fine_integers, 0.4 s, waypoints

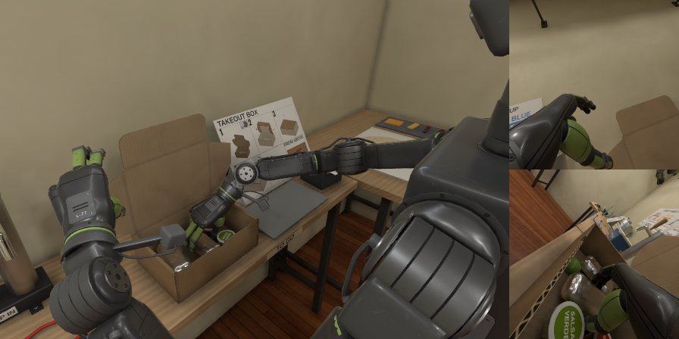R 552 132 829, 21 22 -95, -1 98 22, 55, tips 15 10 125, 24 80 125, 6 80 126, -10 42 56, -22 41 51. L 504 348 1134, 77 -49 -41, -47 -1 -88, 89, tips 15 5 124, 24 -99 125, 6 -99 125, -10 -40 66, -21 -39 60. Base. Camera 23 506 1412, 59 -65 -49, -73 -68 2
55243,13168,82940,225,29071,3249,5460,1469,1049,12456,2361,7997,12523,602,8021,12552,-1037,4228,5610,-2177,4149,5055,50367,34756,113352,-13915,18934,-14193,8860,1528,489,12422,2360,-9862,12542,597,-9880,12526,-964,-4028,6642,-2148,-3940,5997,0,0,0

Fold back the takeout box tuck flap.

55023,12219,88077,629,28958,3474,8849,1461,-496,12467,2361,9797,12523,603,9895,12562,-1010,3995,6175,-2079,3841,5595,55339,30767,114138,-14746,17993,-12768,8807,1522,497,12419,2390,-9836,12536,602,-9835,12527,-964,-4028,6650,-2132,-3942,6006,3,2,0
